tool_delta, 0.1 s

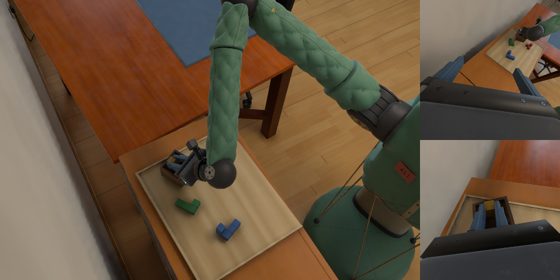R -110 1150 595, -68 57 46, 56 0 83, 20. L 208 906 118, -72 57 39, 48 2 88, 110. Camera 1216, 0 86 51, 100 0 0

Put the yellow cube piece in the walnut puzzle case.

R496501503500500500480 L500500500500500500500
